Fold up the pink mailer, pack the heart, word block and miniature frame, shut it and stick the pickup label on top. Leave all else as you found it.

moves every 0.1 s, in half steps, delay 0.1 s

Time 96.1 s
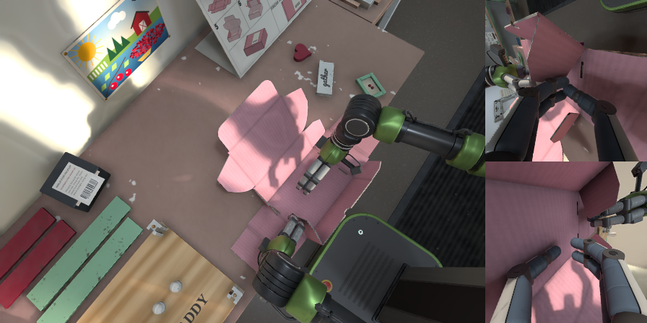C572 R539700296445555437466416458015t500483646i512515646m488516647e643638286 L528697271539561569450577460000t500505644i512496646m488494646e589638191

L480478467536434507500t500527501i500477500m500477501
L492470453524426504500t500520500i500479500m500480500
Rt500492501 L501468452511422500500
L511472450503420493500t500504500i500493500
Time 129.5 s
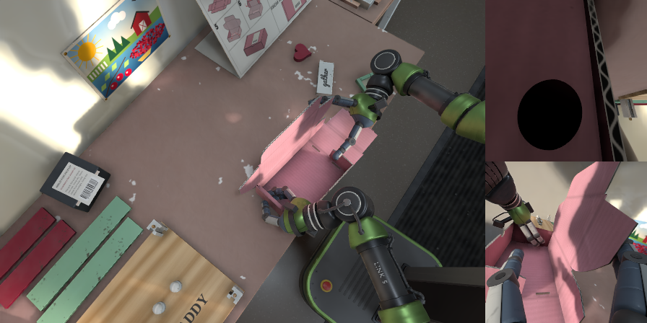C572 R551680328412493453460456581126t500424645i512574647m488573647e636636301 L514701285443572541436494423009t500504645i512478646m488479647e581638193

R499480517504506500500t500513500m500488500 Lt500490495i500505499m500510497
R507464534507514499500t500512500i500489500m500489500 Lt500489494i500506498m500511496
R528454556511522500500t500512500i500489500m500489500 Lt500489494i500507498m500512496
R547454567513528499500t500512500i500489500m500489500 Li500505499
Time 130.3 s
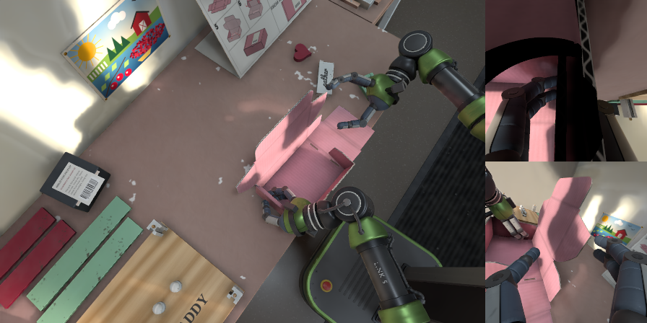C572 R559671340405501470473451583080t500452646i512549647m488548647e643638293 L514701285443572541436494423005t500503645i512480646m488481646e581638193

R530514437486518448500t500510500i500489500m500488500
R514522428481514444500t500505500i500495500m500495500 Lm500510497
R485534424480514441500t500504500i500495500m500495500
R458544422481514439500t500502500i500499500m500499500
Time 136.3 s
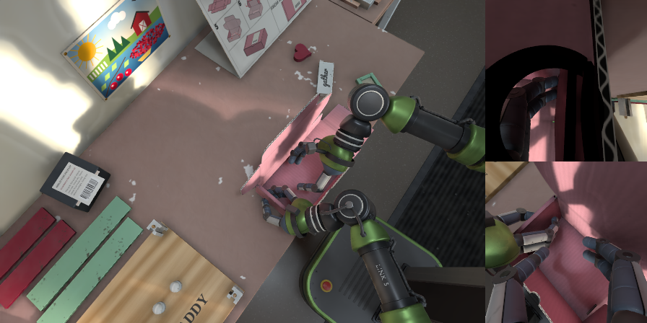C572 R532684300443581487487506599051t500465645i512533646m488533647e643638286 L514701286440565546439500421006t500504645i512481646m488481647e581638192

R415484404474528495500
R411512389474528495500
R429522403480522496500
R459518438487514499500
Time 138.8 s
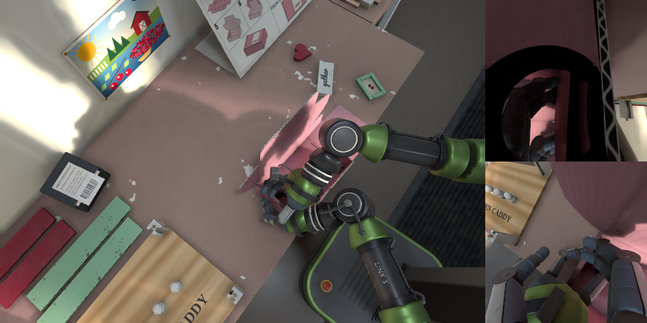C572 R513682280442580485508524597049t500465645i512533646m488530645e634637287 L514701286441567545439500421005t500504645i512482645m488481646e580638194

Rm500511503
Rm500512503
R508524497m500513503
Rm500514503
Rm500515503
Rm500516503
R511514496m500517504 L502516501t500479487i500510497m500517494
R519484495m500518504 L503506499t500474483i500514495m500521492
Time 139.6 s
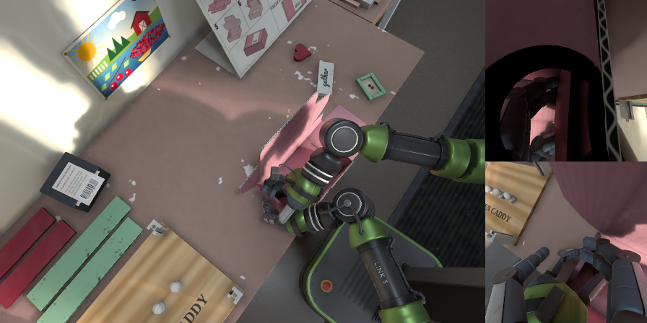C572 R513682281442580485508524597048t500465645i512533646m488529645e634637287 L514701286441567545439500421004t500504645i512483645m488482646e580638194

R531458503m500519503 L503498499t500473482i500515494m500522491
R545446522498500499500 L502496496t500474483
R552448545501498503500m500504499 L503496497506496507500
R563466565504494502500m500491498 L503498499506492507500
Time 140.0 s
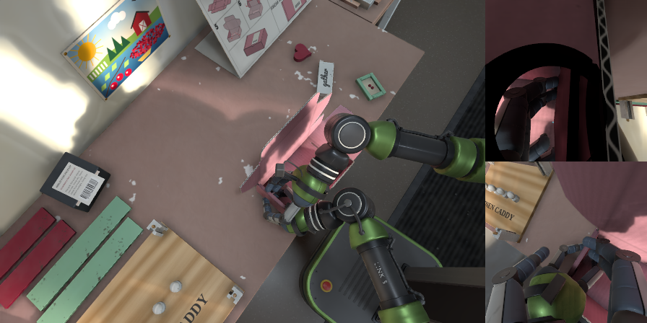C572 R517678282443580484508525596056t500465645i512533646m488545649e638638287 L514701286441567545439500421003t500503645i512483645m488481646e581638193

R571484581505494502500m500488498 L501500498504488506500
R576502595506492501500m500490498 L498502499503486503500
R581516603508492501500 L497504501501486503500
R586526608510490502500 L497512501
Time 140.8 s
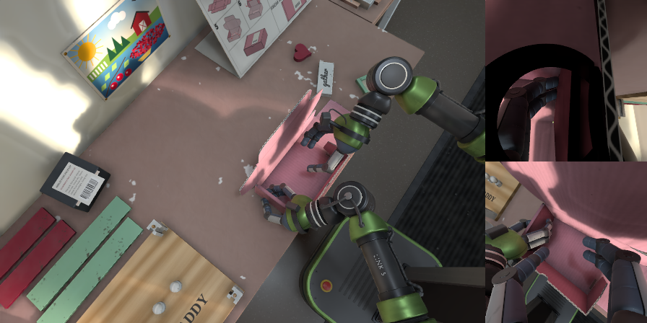C572 R541677311441579485499518598051t500465645i512533646m488533646e647638285 L513701286437566540446500416003t500503645i512483645m488481646e580638197

R559536609513484510500 L501512498
R538534606513482510500
R513530600514482513500
R489528589513480515500
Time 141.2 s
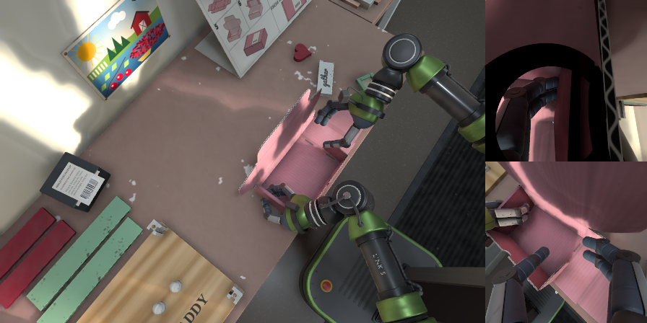C572 R551683329438577485489511599051t500465645i512533646m488533646e644638288 L513701286438567540446500416003t500503645i512483645m488481646e580638197

R470530572511478516500
R465536550508476517500
R470544524506476516500
R486552496503474514500
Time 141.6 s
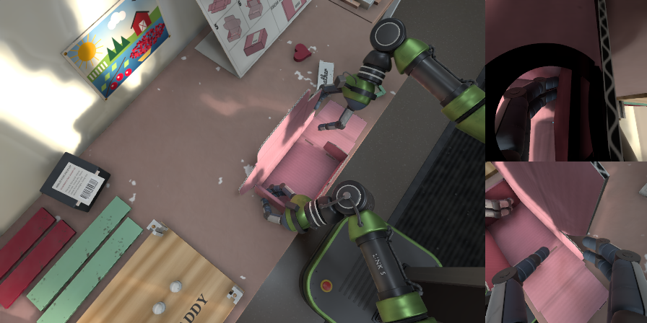C572 R548688342433572481477504597051t500465645i512533646m488533646e635636299 L513701286438567540446500416003t500503645i512483645m488481646e580638197

R500552476501476513500
R506538476
hold
hold
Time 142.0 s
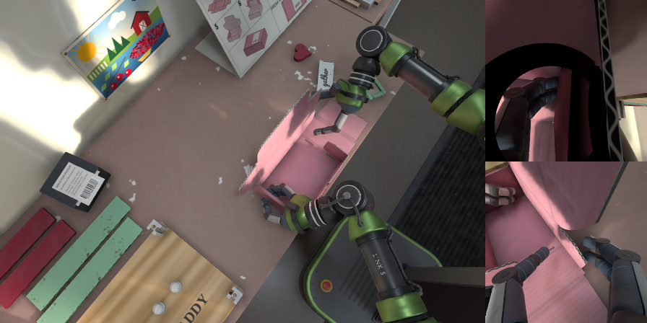C572 R546695340431567473464501593051t500465645i512533646m488533646e632635304 L513701286438567540446500416003t500503645i512483645m488481646e580638197

R502502496500498500500
hold
hold
R525502483
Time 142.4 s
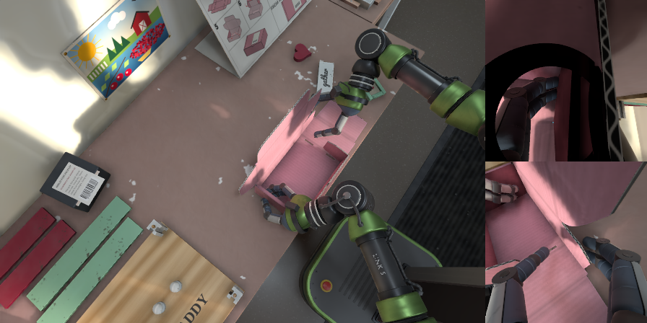C572 R547696340431566472463500593051t500465645i512533646m488533646e632635304 L513701286438567540446500416003t500503645i512483645m488481646e580638197

R548502466500498500500
R555502445504492502500
R544500430505484502500
R517500420507478503500
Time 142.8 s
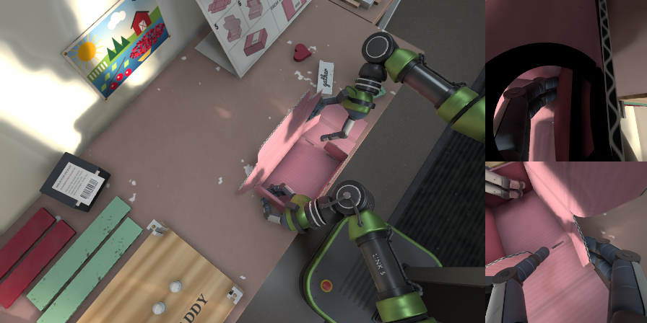C572 R552696336431566471461500592051t500465645i512533646m488534647e636637299 L513701286438567540446500416003t500502645i512483645m488481646e580638197

R490500417507472505500t500501500
R467500420504470502500t500505499i500494499m500497499
R456502422500470500500t500505499i500493499m500496499
R448502425498470499500t500506499i500493499m500495499
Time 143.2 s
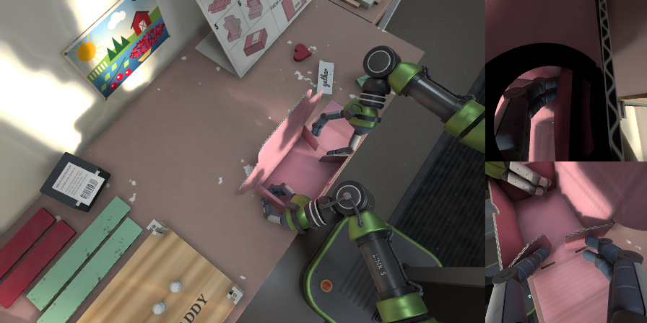C572 R552696323434566465449496586050t500467645i512535647m488533646e639638294 L513701286438567540445500416003t500502645i512483645m488481646e580638197

R450504430498476499500i500495500m500495500
R483502473500494500500t500501500m500497500
R523502521501514503500t500498501i500500501m500500501
R556500562503528503500t500496501i500502501m500502501
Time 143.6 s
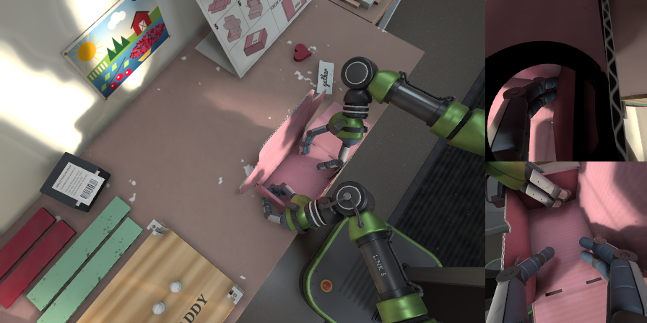C572 R545696314441567455438497578037t500474644i512528646m488528646e634637296 L514701287438567541445500417003t500502645i512482645m488481646e580638196

R570498583505536504500t500495501i500504501m500503501
R574494589503538503500
R571490586503538503500t500496500i500503500m500502500
R551490564502528501500t500496500i500503500m500503500
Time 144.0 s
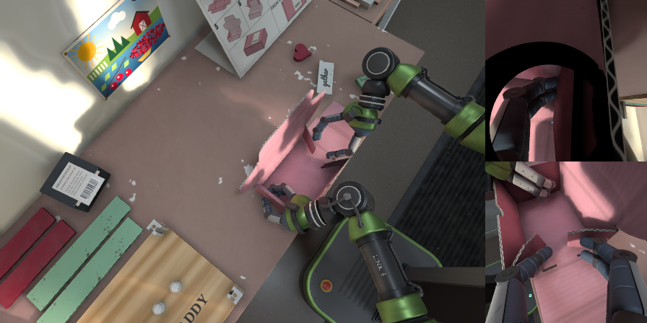C572 R554695325433566466452496587043t500470645i512530647m488530647e640638292 L513701286438567541445500416003t500502645i512482645m488481646e580638196

hold
hold
hold
R503502499500502500500
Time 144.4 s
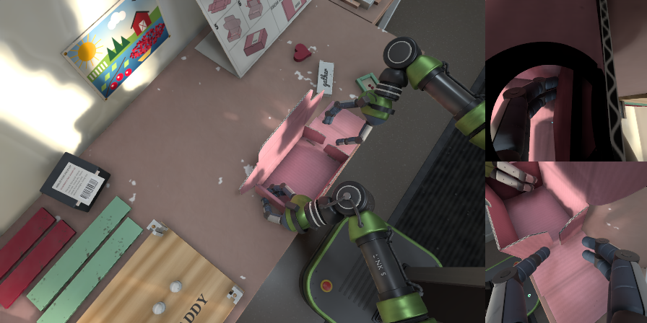C572 R560694333429566475462495593049t500466645i512532647m488532647e642638291 L513701286438567540445500416003t500502645i512482645m488481646e580638197

hold
hold
R529506533508502517500
R558510567514504532500
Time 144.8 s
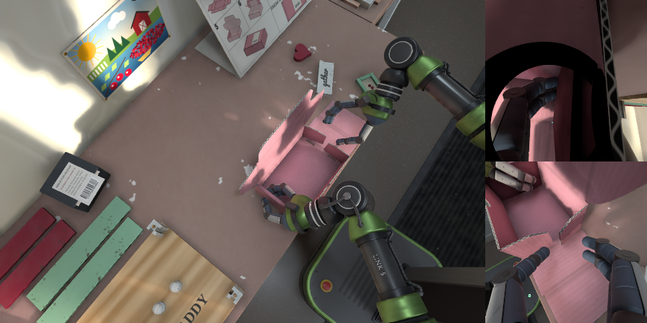C572 R561694333429566475463495593050t500466645i512532647m488533647e643638290 L513701286438567540445500416003t500502645i512482645m488481646e580638197

R583518595518506543500
R592524604519506546500 L501512498506496507500
R598536604519502546500 L499512497509496504500
R599544598516498544500 L498512495513496499500
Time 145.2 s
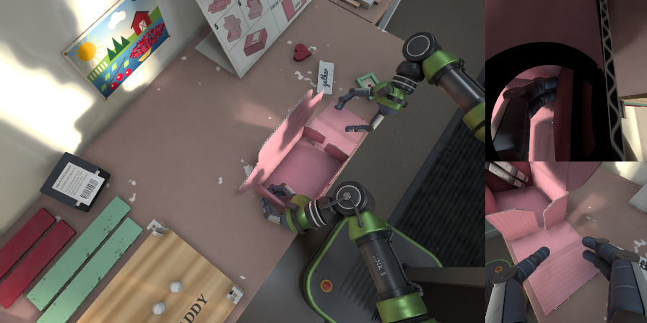C572 R571696346417552482468481593050t500466645i512532647m488533647e643638293 L513701286438567540446500416003t500502645i512482645m488481646e580638197

R574534570511498531500 L496512494517498496500
R543520536506498516500 L496512494519498495500
L496510494519498495500
L494510493520498494500
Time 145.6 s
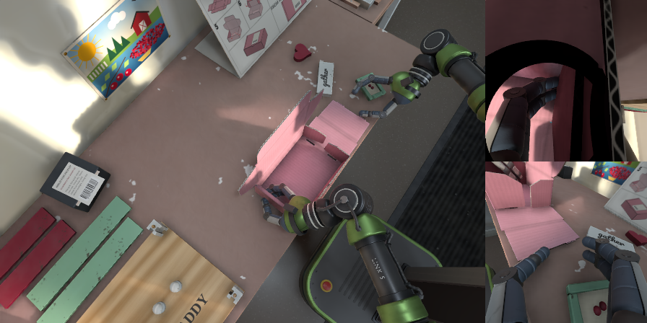C572 R583701359408536484472468591050t500466645i512532647m488533647e643636305 L513702286441568544447507416003t500502645i512483645m488481646e580638195

R501500498 L494510493522498494500
L496510494522498494500
hold
hold
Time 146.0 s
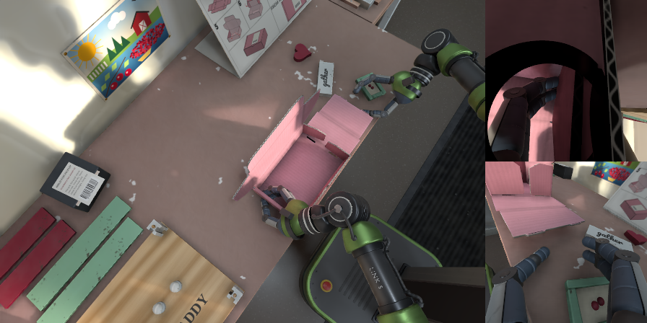C572 R584701359408536485472468590050t500466645i512532647m488533647e643636306 L513702285445567549448518417003t500502645i512483645m488481646e581638192

hold
L501508498507498505500
hold
hold
hold
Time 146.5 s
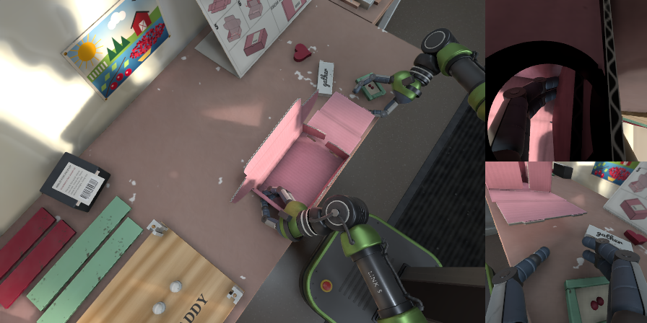C572 R584701359408536485472468591050t500466645i512532647m488533647e643636306 L513702285447567551448522417003t500502645i512483645m488480646e582638191

R479504473498490505500
R456508450495480511500
R444510434491476511500
R444508434491478511500
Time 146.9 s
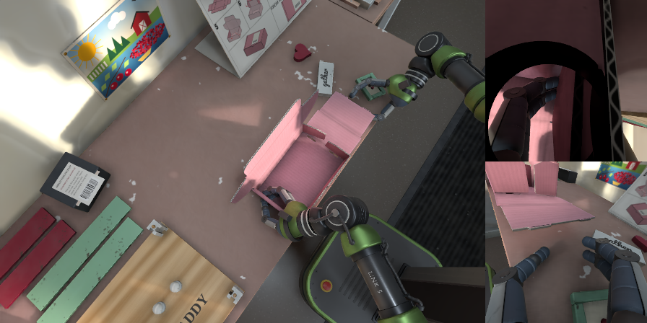C572 R580702355408532478468468589050t500466645i512532647m488533647e643636306 L513702285446567551448522417003t500502645i512483645m488481646e582638191

R461498450504476511500 L500510500500498511500
R477486468520470513500 L502510501496498514500
R488478484535466515500 L504510502492498518500
R493476490541462516500 L504510502489498519500
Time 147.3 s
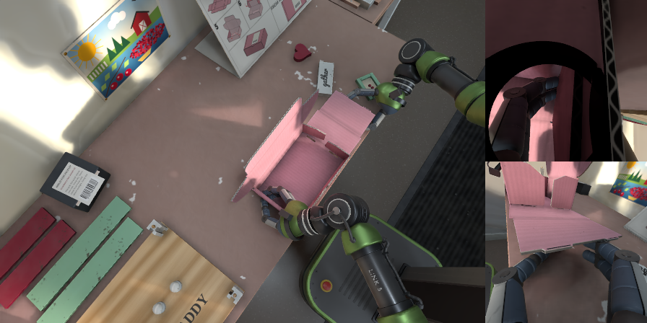C572 R573701347410528466457463582050t500466645i512532647m488533647e640635307 L513702285445567549448518417003t500502645i512483645m488481646e581638191

R492476492543462517500 L504512502489498519500
R493478495545462517500i500501500 L504514502489498519500
R492478494545462517500 L504514502489498519500
R492480494545462517500 L504514502489498519500
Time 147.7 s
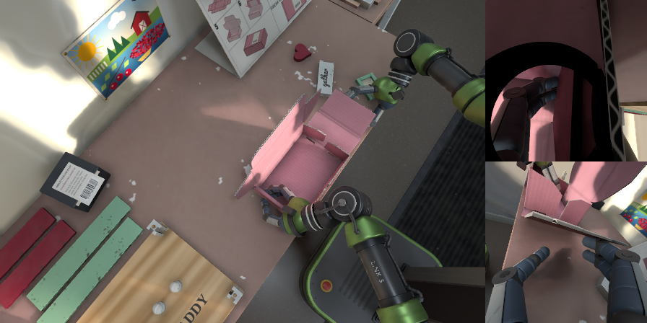C572 R572697346416529454447441560050t500466645i512533647m488533647e639636306 L513702286441568544446508416003t500502645i512482645m488481646e580638194

R488480493548462519500 L504514502493498516500
R485480494554464521500
R484480493558462523500
R482478492557462525500 L501516498502498510500
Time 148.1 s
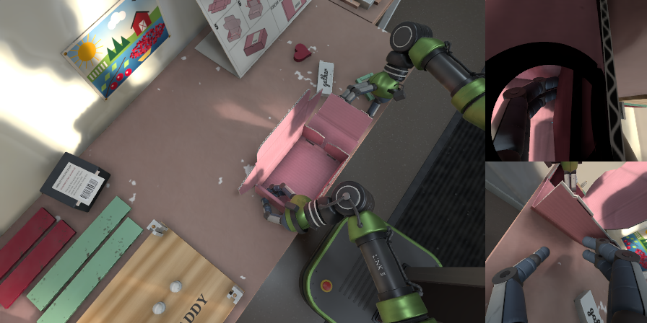C572 R570694345423534446445422529050t500466645i512533647m488533647e639636303 L513701286438567540446501416003t500502645i512483645m488481646e580638196

R478478490556462527500
R476480490555462529500
R474480489553460530500
R473480488553456530500
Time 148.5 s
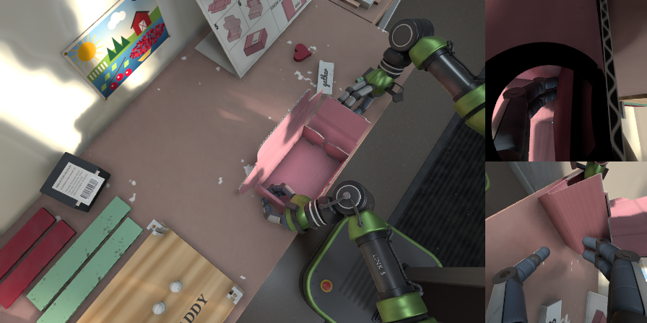C572 R567691344430541442455411491050t500466645i512533647m488533647e640637298 L513701286438567540446500416003t500502645i512482645m488481646e580638197

R470480489550454531500
R469480486545456531500i500502500
R465480476533468523500
R459480464520482515500
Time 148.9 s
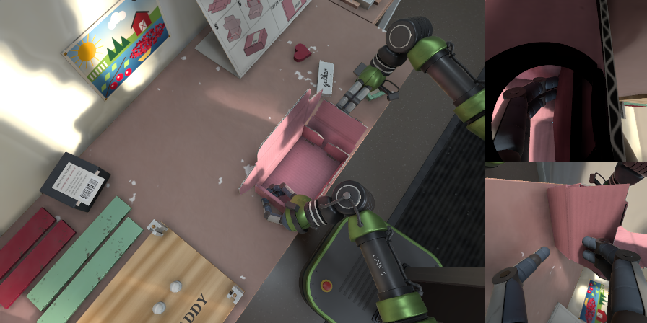C572 R562687342438546437477412458050t500466645i512533647m488533647e640637295 L513701286438567540446500416003t500502645i512482645m488481646e580638197

R453480458509494508500
R449480452507500505500
R445490445513504499500
R442502442525506493500
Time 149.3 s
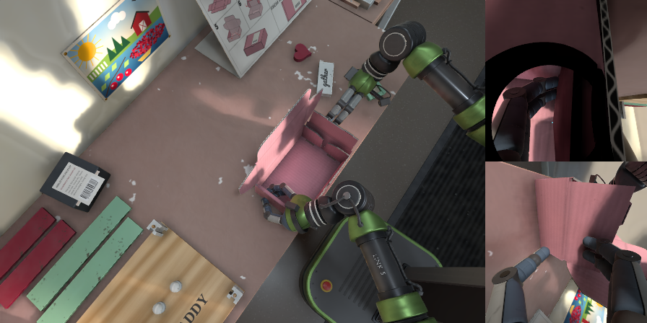C572 R554684335438548437483414451050t500466645i512533646m488533647e641638292 L513701286438567540446500416003t500502645i512482645m488481646e580638197

R455508452535510485500
R470510465542512479500
R482508477548516475500
R488506482550516472500
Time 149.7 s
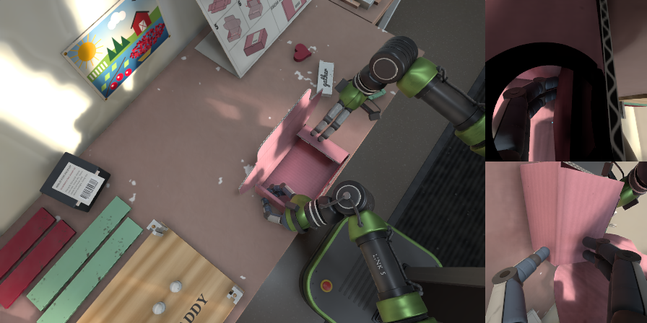C572 R548685329440564451474427437050t500466645i512533646m488533647e644638287 L513701286438567540446500416003t500502645i512482645m488481646e580638197

R489506484552518471500
R491506485550516472500
R494506489535512480500i500501501
hold
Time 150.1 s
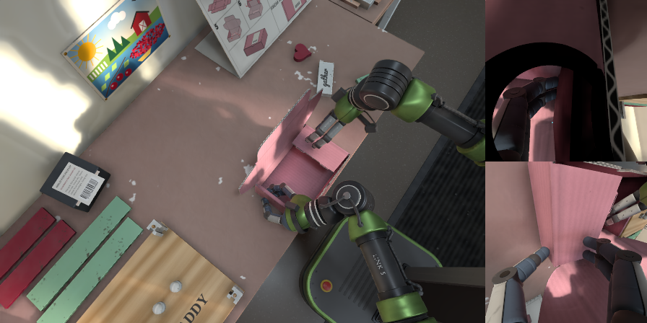C572 R546686327449583477458452423050t500466645i512534646m488533647e646638285 L513701286438567540446500416003t500502645i512482645m488481646e580638197

hold
R500502500503502499500
hold
Ri500499500
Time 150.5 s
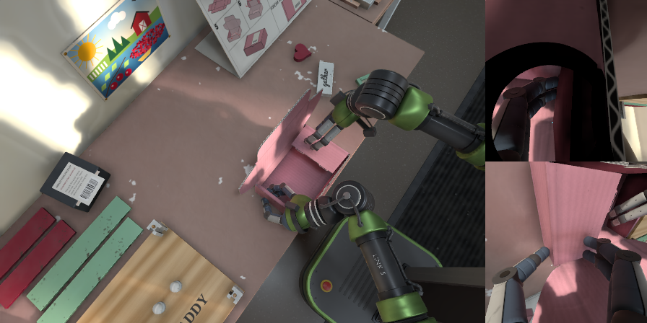C572 R546686326451585482455457422051t500466645i512535647m488533647e646638285 L513701286438567540446500416003t500502645i512482645m488481646e580638197

R501504498
L501514498t500487492i500508497m500512496
Ri500498500 L501510498t500501500i500501500m500501500
L501506498t500501500i500499500m500499500
L499500497t500502500i500497500m500497500
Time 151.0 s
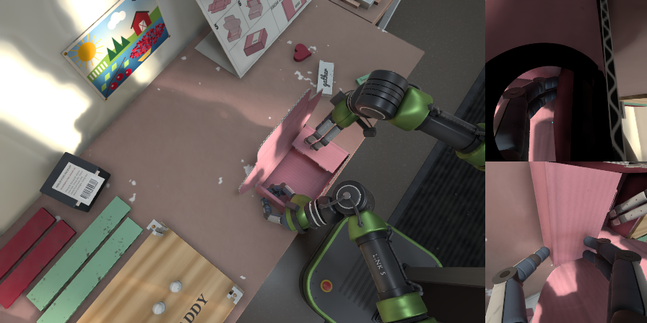C572 R546686326451585482455457422051t500466645i512534647m488533647e646638285 L513701286438567540446500416006t500504645i512482645m488480646e580638197

L503492499502506501500t500503500i500496500m500496500
Ri500497500 L512476503499522487500t500511500i500492501m500493500
L517458501499534471500t500516500i500492501
L518438495500536456500i500495501m500498500
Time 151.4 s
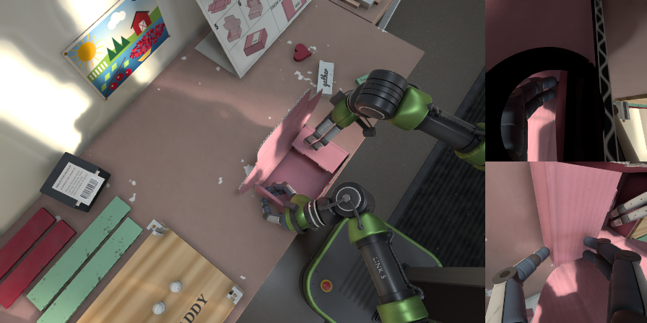C572 R546686327451585482455457422051t500466645i512534647m488533647e646638285 L514700287443570544441502419017t500510645i512476645m488475647e580638195

L511426490501532448500t500508500i500500501m500503500
Ri500497499 L507422488503530443500i500503501m500506500
L506426487507528440500i500505500m500506500
L506430487510526437500i500506500
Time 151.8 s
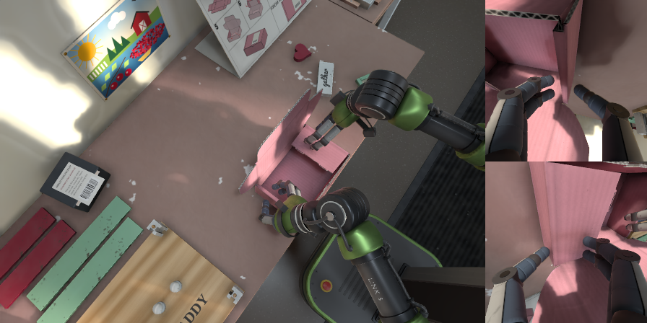C572 R546686326451585482455457422050t500466645i512533647m488533647e646638285 L516689285475582551431522431028t500521645i512475647m488476647e583638189

L508440491515524437500
L515456500524520436500
L522470510529516434500m500501500
Ri500498500 L527482514533512434500
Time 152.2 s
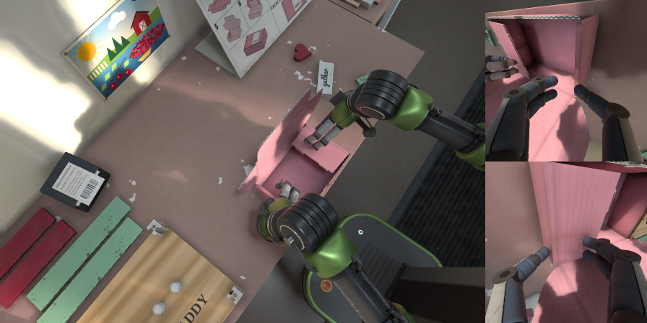C572 R546686326451585482455457422050t500466645i512533646m488533647e646638285 L519679285511579560437552443024t500521645i512479646m488479647e582638194

L534494526532510438500
L545512542529508445500
L546524544520506459500
Ri500498501 L534532532
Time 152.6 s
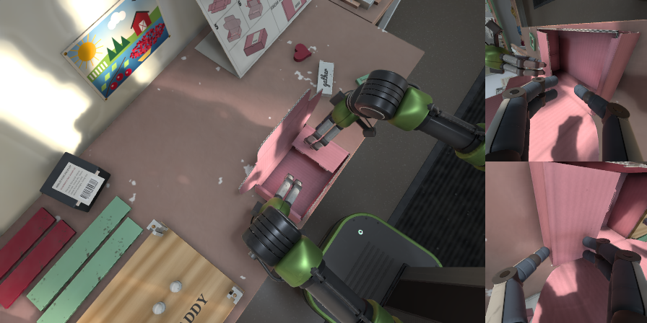C572 R546686326451585482455457422050t500466645i512533646m488533647e646638285 L525679290538560570456579457024t500521645i512480646m488480647e578638198

L520534515505502489500
L509536504
R499508497511504496500 L504532500
R496520494531510489500
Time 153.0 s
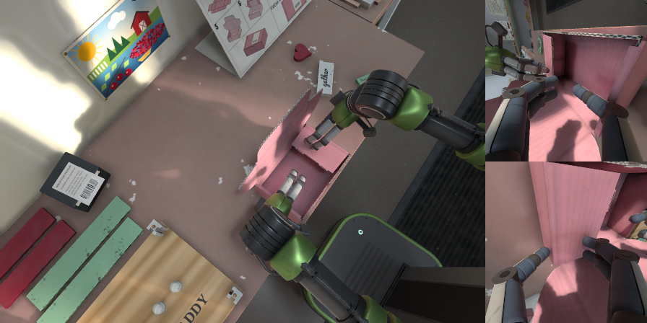C572 R546686326451585482455457422050t500466645i512533647m488533647e646638285 L528682293543554572461583460020t500517644i512480646m488480647e577638199

R495534491542514490500 L504520500t500506502
R494544493541512501500 L504512500t500509502
R500552491535508511500i500499499 L504508500t500511503
R507556488530506517500 L506508501504500495500t500512503
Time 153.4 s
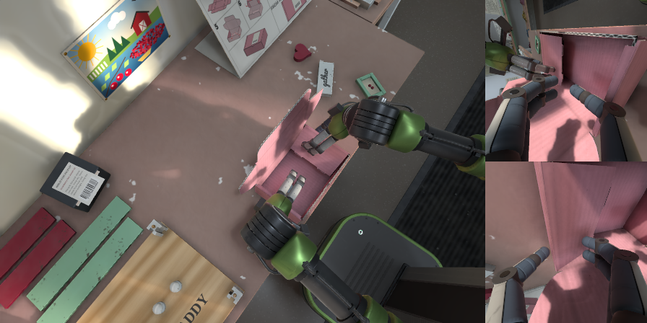C572 R545691326453588503448475418049t500466645i512532647m488533647e647638285 L527683293542556571460582459017t500514644i512480646m488480647e576638200

R513550486521504516500 Lt500513502
R510534487 L504510500t500512502
R508518492506500507500 Lt500512502
Ri500499500
